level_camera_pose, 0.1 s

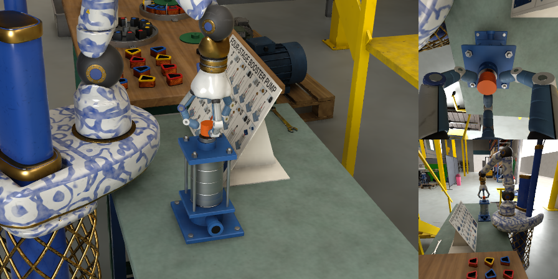R 10 713 1383, -5 100 -2, 97 5 -25, 42, tips 0 -29 132, 25 15 132, -25 14 132. Base. Camera 958, 1 47 88, 100 -2 0
R502678596495600498597505475042t500500500i500500500m500500500 B500500500

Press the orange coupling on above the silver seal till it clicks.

R503675596495600498597505475042i501500500m499501500
